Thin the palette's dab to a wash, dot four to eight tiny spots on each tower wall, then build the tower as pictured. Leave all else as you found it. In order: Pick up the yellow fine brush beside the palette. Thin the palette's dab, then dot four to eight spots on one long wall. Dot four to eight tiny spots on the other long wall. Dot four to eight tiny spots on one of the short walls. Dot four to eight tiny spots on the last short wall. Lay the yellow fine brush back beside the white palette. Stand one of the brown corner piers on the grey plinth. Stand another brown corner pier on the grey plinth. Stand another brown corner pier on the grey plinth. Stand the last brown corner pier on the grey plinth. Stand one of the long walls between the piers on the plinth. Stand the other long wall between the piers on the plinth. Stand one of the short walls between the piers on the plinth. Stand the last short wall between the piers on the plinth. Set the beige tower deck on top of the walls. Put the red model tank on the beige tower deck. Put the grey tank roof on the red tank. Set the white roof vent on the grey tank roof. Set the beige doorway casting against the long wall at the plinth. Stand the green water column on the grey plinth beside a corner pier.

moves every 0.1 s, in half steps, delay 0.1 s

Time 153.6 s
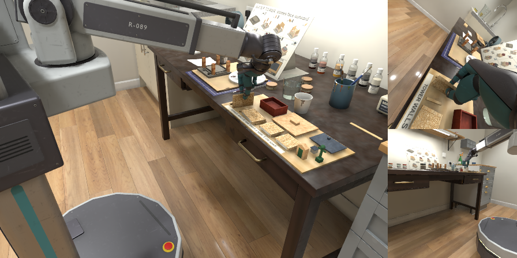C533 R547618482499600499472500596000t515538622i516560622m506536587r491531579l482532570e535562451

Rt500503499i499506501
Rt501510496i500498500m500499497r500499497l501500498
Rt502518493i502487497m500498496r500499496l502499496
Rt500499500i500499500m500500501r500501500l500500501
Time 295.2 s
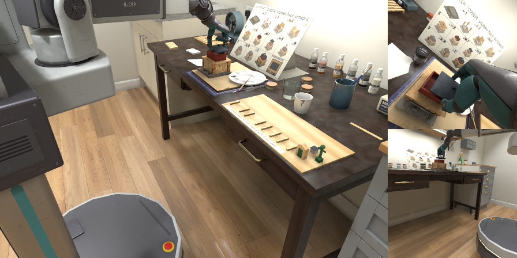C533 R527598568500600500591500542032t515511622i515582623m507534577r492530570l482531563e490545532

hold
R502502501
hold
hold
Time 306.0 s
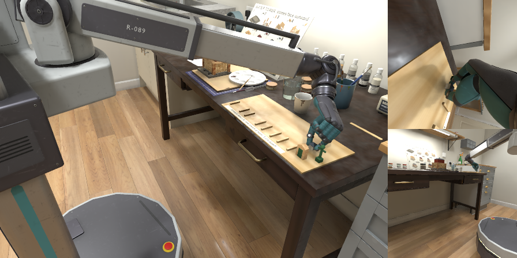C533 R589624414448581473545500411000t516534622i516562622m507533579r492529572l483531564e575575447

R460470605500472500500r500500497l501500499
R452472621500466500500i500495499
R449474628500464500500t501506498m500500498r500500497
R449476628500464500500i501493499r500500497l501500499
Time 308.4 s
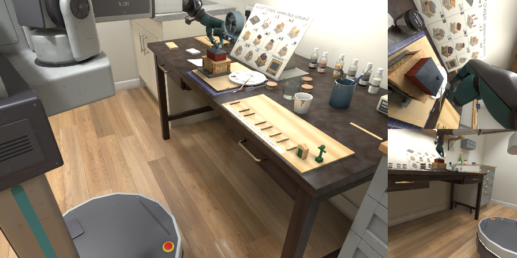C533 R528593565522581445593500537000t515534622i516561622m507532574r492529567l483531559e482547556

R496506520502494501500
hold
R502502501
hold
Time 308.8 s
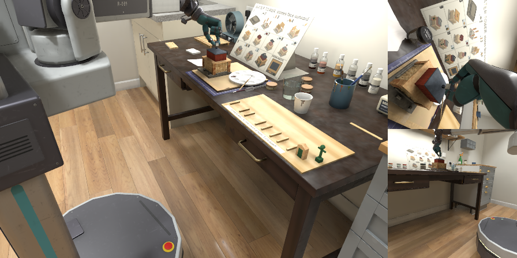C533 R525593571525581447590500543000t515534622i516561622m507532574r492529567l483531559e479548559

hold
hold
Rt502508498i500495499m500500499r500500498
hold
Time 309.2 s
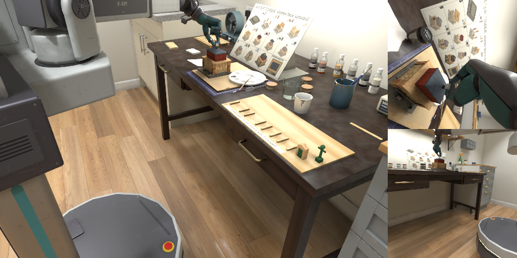C533 R525593571525581447590500543000t515534622i516561622m507532574r492529567l483531559e479548559

R503500497
hold
hold
hold
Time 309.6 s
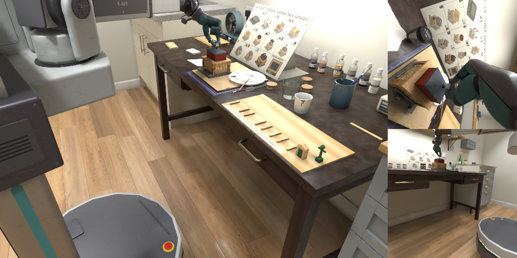C533 R526593570525581447591500543000t516534622i516561622m507532573r492529566l483531559e480548559

R503502499500502500500
R504504500499506497500
R504508500499508497500
R503514499499506497500
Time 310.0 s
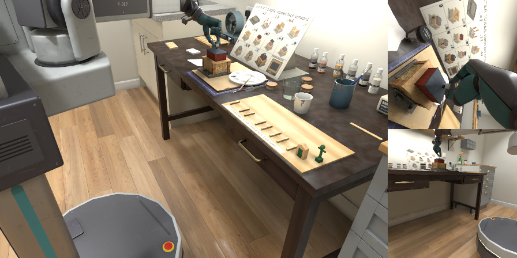C533 R526594570525580446591499541000t516534622i516561622m507532573r492529566l483531559e480548560

R503514499
R503512499500502500500
R503506499t500507497m500500501
R503504499
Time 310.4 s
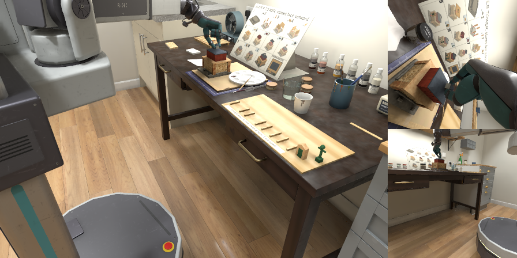C533 R526596570524580445592498538000t516534622i516561622m507532573r492529566l483531559e480551561

hold
hold
hold
Rt500504499i500498499r500500499l500500501
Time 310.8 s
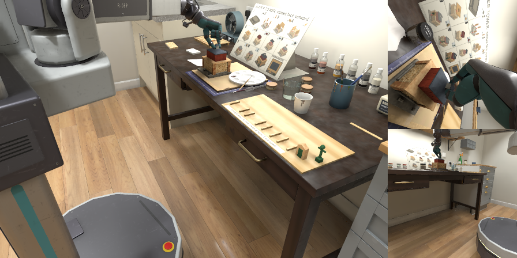C533 R526597570524580445593498538000t516535621i516561622m507532574r492529566l483531559e480552561

R503498499t500500501i500499500r500500501l500500501
Rt500499500i500501500r499500500l501500500
Rr500500499l501500500
Rt500499499i500501500r500500499
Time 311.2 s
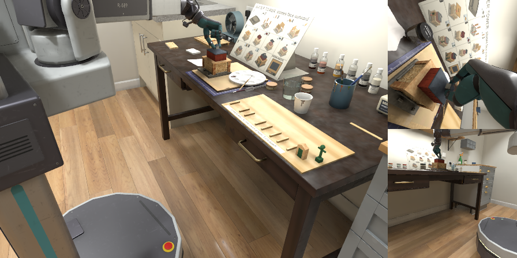C533 R526597570524580445593498538000t516533622i516562622m507532574r492529567l483531559e480551561

Ri500502500
Rt500495500i499505501m500500501r500500501l500500501
Rt500492500i499508500m500501506r499501504l499501504
R500494500t499489500i499510500m500502507r499501506l500500505
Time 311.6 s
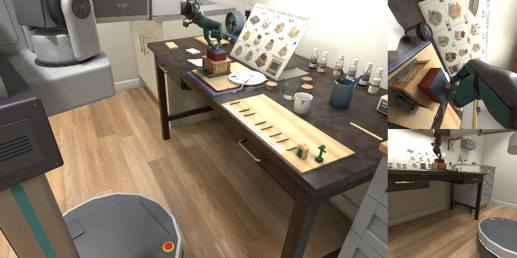C533 R526597570524580445593498538002t516531621i516564623m507532574r492529567l483531559e480551561

R501486498503502499500t500491500i500509500m500502506r499501506l500500506
R504476484505506498500t500494500m500503505r500502505l500500506
R510470465508510497500m500501503r500501503
R521474435512516496500m500501503r500501503l500501503
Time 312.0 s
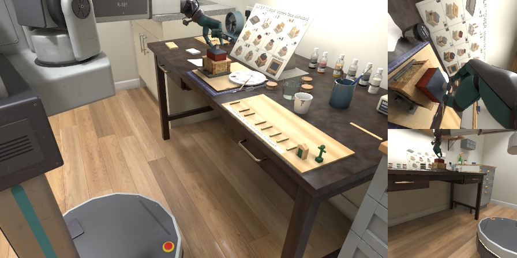C533 R526594569524581446593497536019t515520622i515575623m507535582r492530574l482531566e480549560

R528482408516522494500l500501502
R534494387521526491500m499501502r500500502l500501502
R539506371524530490500m499501502l500501502
R541516365524532490500l500501502
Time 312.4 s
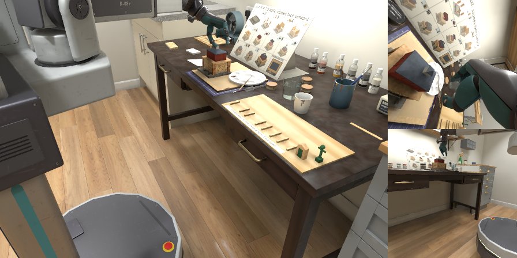C533 R531590552520586453597489522022t515519622i515576623m507536585r492531577l482532569e484546544

R539520365524530490500
R539520365524530490500m500500501
R539518365524532490500
R541518365523532492500
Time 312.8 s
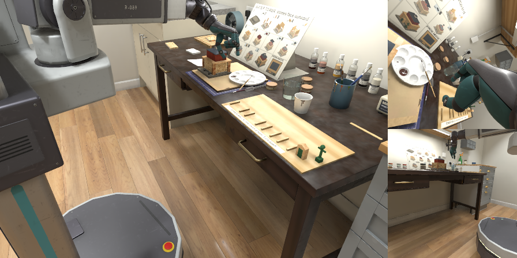C533 R539594524517592465598481497022t515519622i515576623m506537586r492531578l481532570e489548519

R541520365523530492500
R541520365524530490500
R542520368524532490500
R547520368524532490500
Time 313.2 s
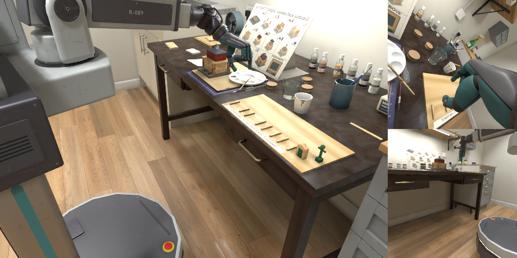C533 R548598497516596478594478472022t515519622i515576623m506537587r492531578l481532570e495551495

R550520371522532490500
R550520371522532490500
R552520370524532490500
R549520369524530490500
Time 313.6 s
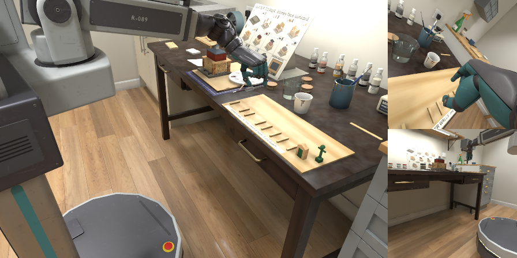C533 R558602470519598492583480448022t515519622i515576623m506537587r492531578l481532570e502553473

R542520368522530490500
R532520366522530490500
R529520365522530490500
R527520364524532490500
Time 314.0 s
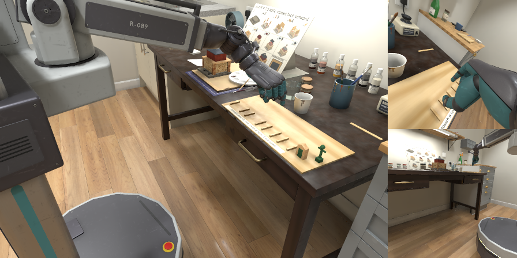C533 R566606443525597504568486428022t515519622i515576623m506537587r492531578l481532570e509556451

R527522368523532492500
R526520381519528491500
R525516398516524492500
R522512427511518494500
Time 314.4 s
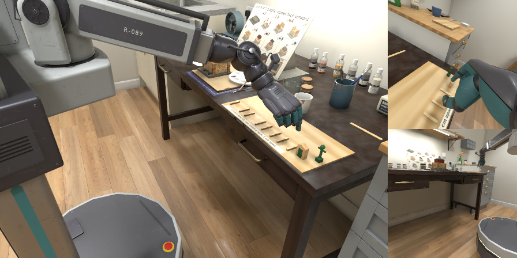C533 R572610416533593514551496414022t515519622i515576623m506537587r492531578l481532570e514559430

R517508455507512499500
R508504480503506499500
R505502493
hold
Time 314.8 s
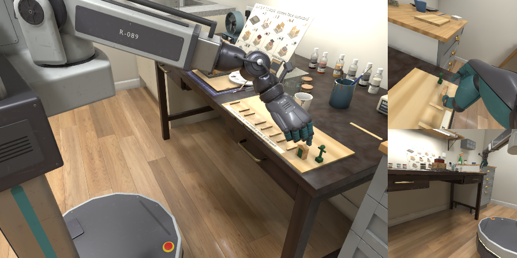C533 R575612404537591518542501409022t515519622i515576623m506537587r492531578l481532570e517560421

hold
hold
hold
hold
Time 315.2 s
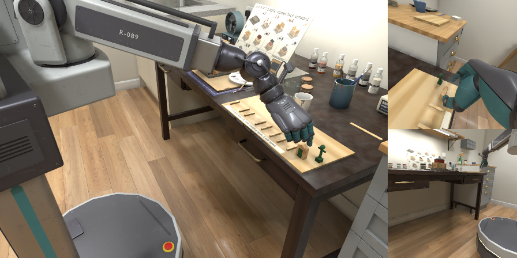C533 R575612404537591517542500409022t515519622i515576623m506537587r492531578l481532570e518561421

R501500503
R500500504
hold
hold
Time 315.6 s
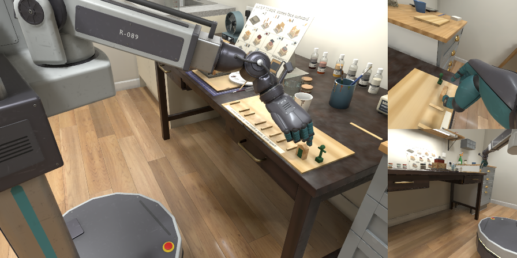C533 R575612404537591517542500409022t515519622i515576623m506537587r492531578l481532570e517561421

hold
R502508501
R504516502
R508528501
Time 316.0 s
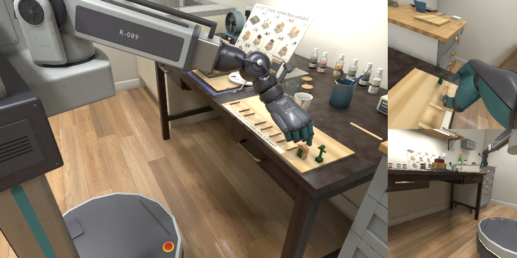C533 R575613405537591517542500409022t515519622i515576623m506537587r492531578l481532570e518561421

R510536502
R509536504
R508530506
R507522505
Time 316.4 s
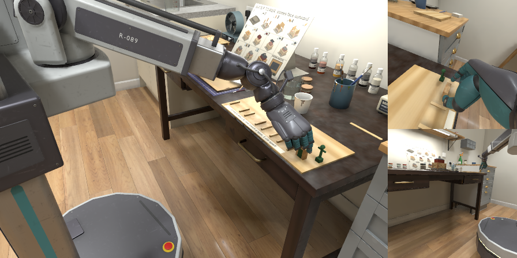C533 R577619405537591517542500409022t515519622i515576623m506537587r492531578l481532570e519567421

R506514502
R504506502
hold
hold
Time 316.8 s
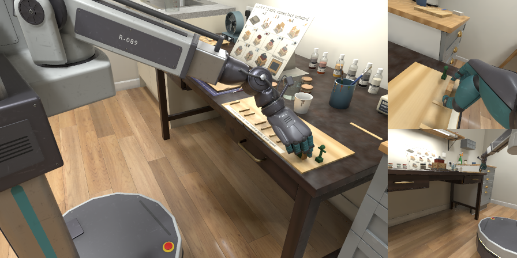C533 R578623405537591517542500409022t515519622i515576623m506537587r492531578l481532570e521570421

Rt500501500i500499500
Rt500504500i500496500
hold
Rt500504500i500496500
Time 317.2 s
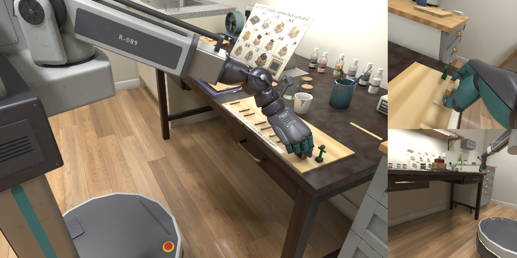C533 R578623405537591517542500409021t515520622i515575623m506537587r492531578l481532570e521570421

Rt500503500i500497500
Rt500503500i500497500
Rt499503500i499497500
Rt499503500i499497500
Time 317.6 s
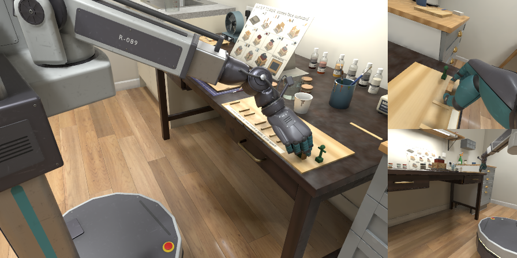C533 R578623405537591517542500409014t516524622i516570623m506537587r492531578l481532570e521570421

Rt500502500i500497500
Rt501507499i501493499m500499497r500500497l501500498
Rt501511497i502488498m501498496r500499496l502499496
Rt501511497m501498496r500499496
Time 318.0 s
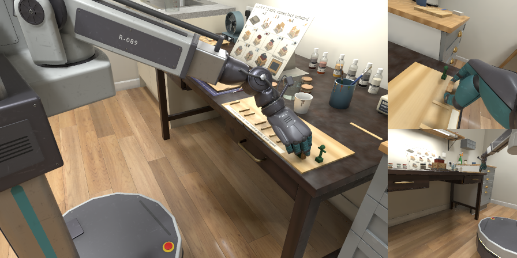C533 R578623405537591517542500409011t515526622i515568623m506536586r492531578l482532570e521569421

Rt501513497i502488498m500498496r500499496l502499496
Rm500498496r500499496l501499496
Rm500498496r500499496l501499496
R501494503t501511497i501488498m500499496r500499496l501500496
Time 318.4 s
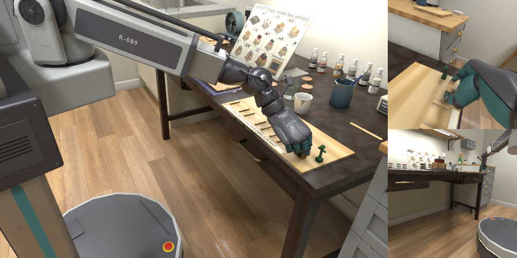C533 R578623405537591517542500409008t515528622i516568623m506534581r492530573l483531564e521570421

R500486506t501508497i501491498m500499496r500499496l501500496
R493478523t500506498i500493499m500499496r500499496
R483472545t500505498i500495499m500500497
R473470575t501507498i501493499r500501498l500501501
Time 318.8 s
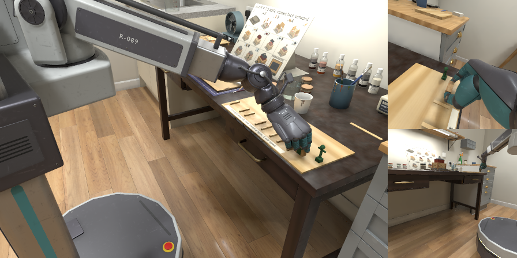C533 R577620407537591517542500409008t515527622i515568623m507532576r492529569l484530559e520567423

R464472597t501510497i501489498m500500498r500501498l500501501
R460476616t502512497i502488498m500500497r500500497l500501500
R462482627t501512497m500500497r500500496l500500499
R466484633502498501500m500500497l500500499
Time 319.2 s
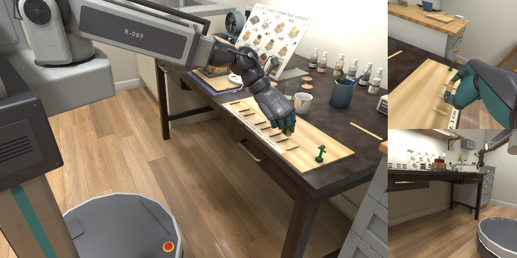C533 R570614426537591517542499409008t515527621i515567623m507533573r492529567l483531559e512562438

R468484634
R463486634
R460486633
R452486630
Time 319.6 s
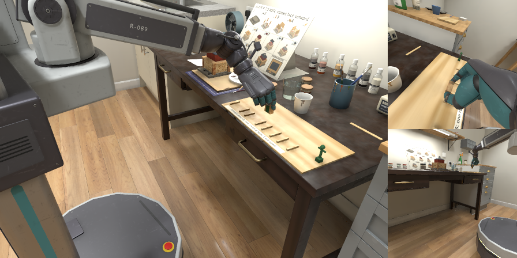C533 R562610453538591517542499409008t515527622i516568623m507533571r492529565l483531557e506559460

R445484627
R437484623
R436486621
R436486623
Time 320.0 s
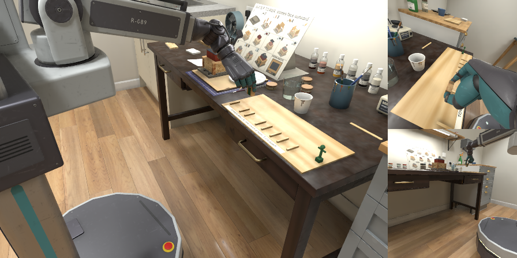C533 R550607479538591517542499409008t515527622i516568623m507533571r492529565l483531557e496556480

R437484623
R441484625501500503500
R445486627
R449486628
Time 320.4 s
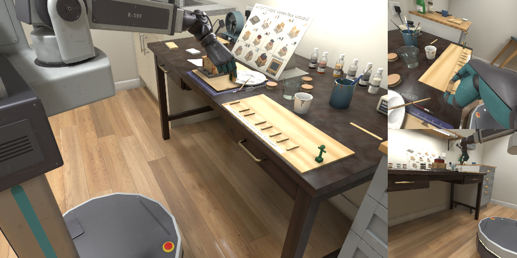C533 R536603505538591517542499409008t515528622i516568623m507533571r492529565l483531557e486554501

R450486629
R451486631t501510497i501489498m500500499r499500498l501500500
R451490631
R451500627
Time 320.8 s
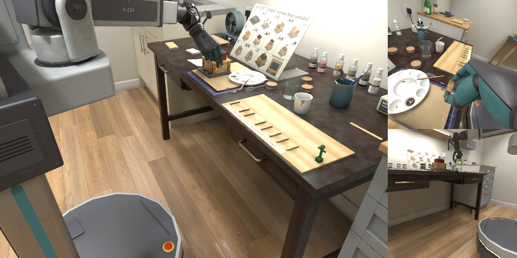C533 R525600531538591517542499409008t515527622i515568623m507533571r492529565l483531557e479552525

R453510623
R457530612t502512497i502488498
R465548594
R476560568
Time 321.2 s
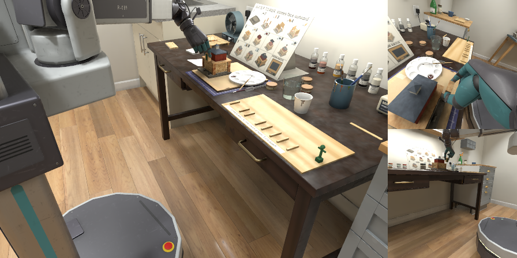C533 R514602556538591517542499409008t515527622i515567623m507533570r492529564l483531557e472554548

R484558543
R493542521t501509497i501490498
R499526508t500508498i500491499
R501512503t500507498i500492499m500500501
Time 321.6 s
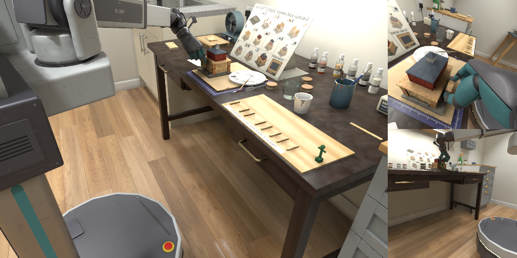C533 R510613567537591517542500409008t516527622i516568623m507533570r492529564l483531557e469564558

Rt501510497i501490498
Rt501509498i501491499
Rt501507498i501493499l501500501
Rt500510498i501491499
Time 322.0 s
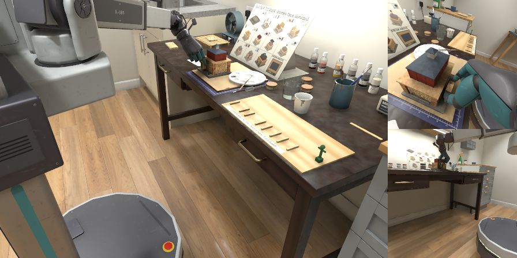C533 R510615567537591517542500409008t516527622i515567623m507533571r492529564l483531557e469565558

Rt500509498i501492499
Rt500507498i501494499m500500501r500501499
Rt501506498i501496499m500500502r500501501l501500503
Rt500504499i500497500m500500504r500501502l501500504
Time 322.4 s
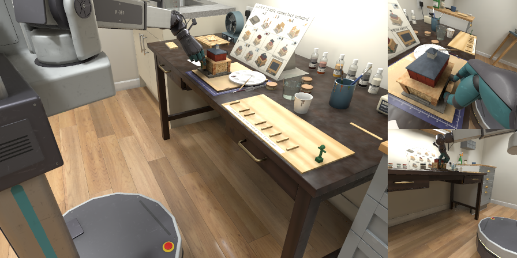C533 R510615567537591517542500409008t515527622i515567623m507533571r492529564l483531557e469565558

Ri500498500m500501505r499500504l501500505
R501500498m500501505r499500504l500500505
R502500496t501506499i501496500m500501504
Ri501495499m500500502
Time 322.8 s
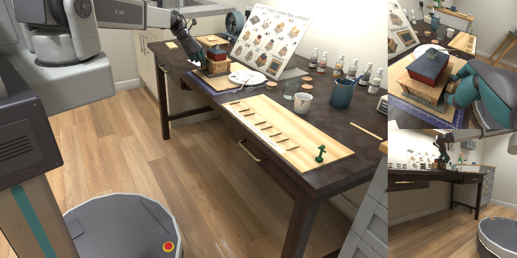C533 R510615567537591517542500409009t515526622i515568623m507533576r492529569l483531561e469565558

Rt501507498i501494499r500500498l501500501
Rm500500499l501500500
Rt501511497i501490498m500500498r500500497l501500499
Rt501513497i501487498m500499496r500499496l501500498
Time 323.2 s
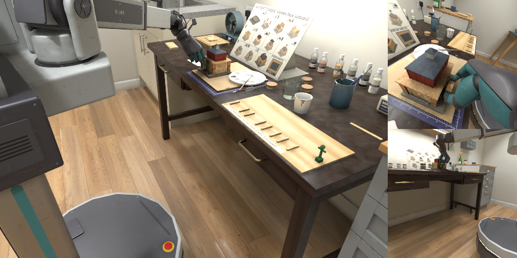C533 R510615567537591517542500409009t516527622i515568623m507534578r492530570l483531563e469565558

R504500500m500499496r500499496l501500497
R508502501498500499500i502486498m500499496r500500496l501500497
R508508501t501511497i502489498m500500496r500500496
R506512502t501509497i501493499
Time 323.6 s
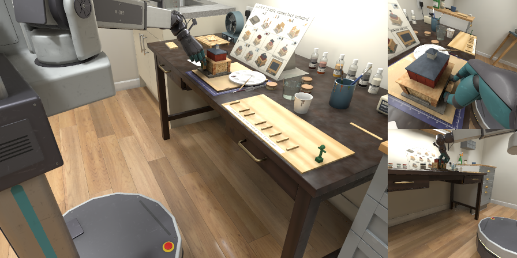C533 R510615567537591517542500409008t516527622i515567623m507533574r492529567l483531559e469565558

R504514500t500507498i500495499m500500499r500501498l501500501
R503512499t500506498i500497499m500500503r500501500l501500503
R501508498t500505499i500498500m500500505r500501503l501500505
Ri500498500m500501506r499500504l500501506
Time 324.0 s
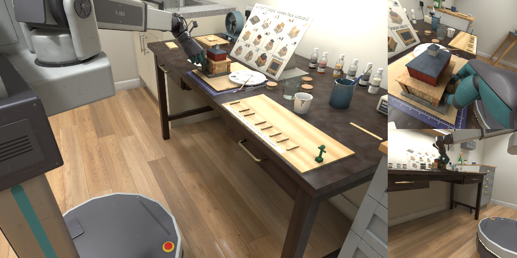C533 R511618567538591517542499409009t515526622i515567623m507533572r492529566l483531558e470568559

Rt500504499i500498500m499501506r499500504l500501505
Rm499501505r499500503l500501505
Rm500501504r500501502
Rt500505499i500497500
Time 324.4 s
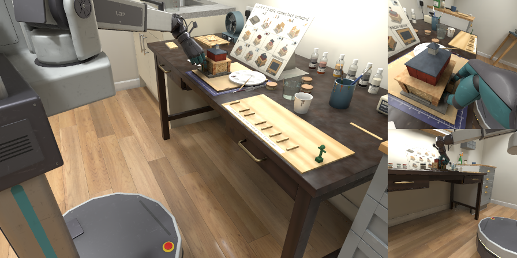C533 R511618567538591517542499409010t515526622i515568623m506534579r491530572l482531564e469568559

Rt500506499i500495500
Rm500500499r500499498l501500500
Rm500500498r500499497l501500499
hold
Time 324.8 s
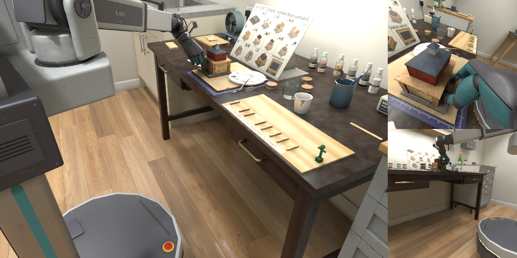C533 R511618567538591517542499409010t515526622i515568623m507534581r492530573l482531565e470568559

Rt500504499i500497500r500500499l500500501
Rm500500501
Rt500503499i500498500m500500502r500500501l500501502
Rm500500503l501501503
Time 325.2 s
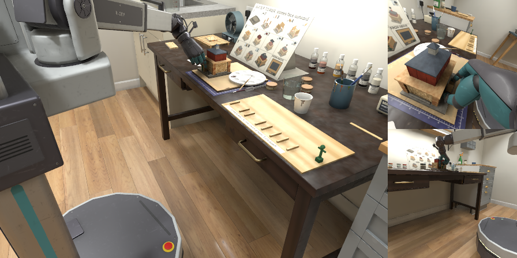C533 R511618567538591517542499409010t515526622i515568623m507534580r492530572l482531565e470568559

Rr500500501
Rt500505499i500497500
Rt501506499i501495500m500500499r500500499l501500500
Rt501507498m500500498r500500497l500500499
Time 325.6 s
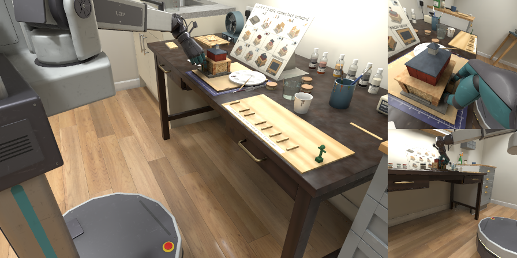C533 R511618567538591517542499409010t515526622i515568623m507534583r492530574l483532567e470568559

Rm500500497l500500498
Rt500505499r500500497
hold
Rt500505499l501500500
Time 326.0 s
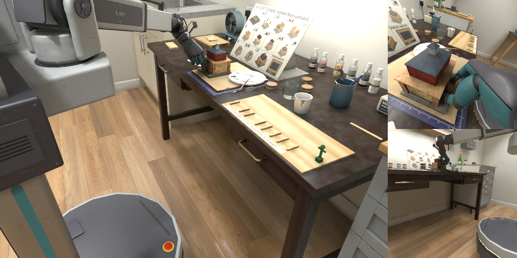C533 R511618567538591517542499409010t515527622i515568623m507534580r492530572l482531565e470568559

Ri500496500
Ri500497500l501500501
Rt501505499m500500501r499500500
Ri500498500l500500502
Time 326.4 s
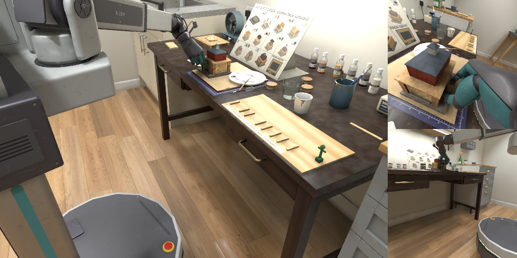C533 R511618567538591517542499409010t515526622i515567623m507534580r492530572l483531564e470568559

Rt500504499m500500502r500500501
hold
Rt500505499i500496500
hold
